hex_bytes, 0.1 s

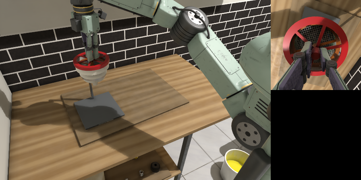R -165 325 646, 0 100 0, -73 0 68, 15. Base. Camera 1403, 0 61 80, 100 0 0

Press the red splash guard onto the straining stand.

800800800800800800AB7800800800
